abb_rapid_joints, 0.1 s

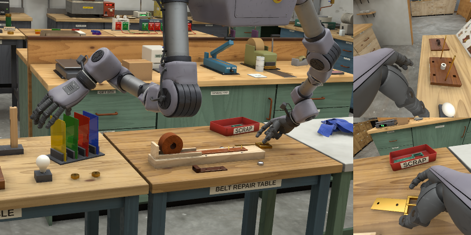R joints -9 40 50 124 -32 -39, 330 -520 37, 31 58 -75, 84 -54 -8, 44, tips 15 6 125, 24 86 126, 5 44 74, -11 40 66, -27 38 59. L joints -23 6 119 -38 -80 115, 328 412 247, 48 9 -87, 17 -98 0, 96, tips 15 12 123, 26 -105 124, 5 -106 125, -16 -106 122, -40 -102 103. Torso joints 723. Base. Camera -1118 1114 682, 75 -61 -26, -62 -78 6
T_ROB_R: MoveAbsJ [-9.2,40.1,50.4,124.2,-32.1,-38.8], vmax, fine, tool0;
T_ROB_R: g_MoveTo 43.7;
T_ROB_R: Set_thumb [14.7,6.3,124.7];
T_ROB_R: Set_index [24.1,86.5,125.9];
T_ROB_R: Set_middle [5.0,43.6,73.9];
T_ROB_R: Set_ring [-11.3,40.4,66.0];
T_ROB_R: Set_little [-27.1,37.6,59.2];
T_ROB_L: MoveAbsJ [-23.4,5.6,118.9,-38.1,-79.6,114.6], vmax, fine, tool0;
T_ROB_L: g_MoveTo 96.0;
T_ROB_L: Set_thumb [15.0,12.0,123.1];
T_ROB_L: Set_index [25.9,-105.4,124.4];
T_ROB_L: Set_middle [5.0,-106.2,125.3];
T_ROB_L: Set_ring [-16.1,-106.4,121.7];
T_ROB_L: Set_little [-39.7,-102.0,103.2];
Set_torso [722.6];
Set_base [0.0,0.0,0.0];

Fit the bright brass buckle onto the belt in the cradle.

T_ROB_R: MoveAbsJ [-1.1,37.7,35.9,126.6,-38.1,-48.6], vmax, fine, tool0;
T_ROB_R: Set_thumb [15.2,5.7,124.8];
T_ROB_R: Set_index [23.5,87.2,125.8];
T_ROB_R: Set_middle [5.0,43.6,74.0];
T_ROB_R: Set_ring [-11.4,40.5,65.4];
T_ROB_R: Set_little [-27.3,37.8,59.0];
